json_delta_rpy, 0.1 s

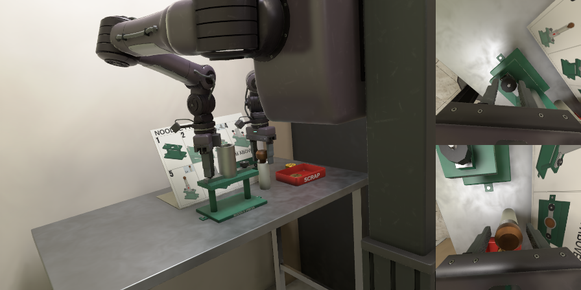R 525 -223 113, 0 1 -100, 100 1 0, 70. L 473 42 145, 0 0 -100, 69 -72 0, 39. Base. Camera -367 558 421, 82 -54 -20, -57 -81 -11

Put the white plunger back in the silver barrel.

{"left": {"position": {"x": -0.2, "y": 0.9, "z": 0.0}, "rotation": {"roll": 0.2, "pitch": 0.1, "yaw": 12.6}}}
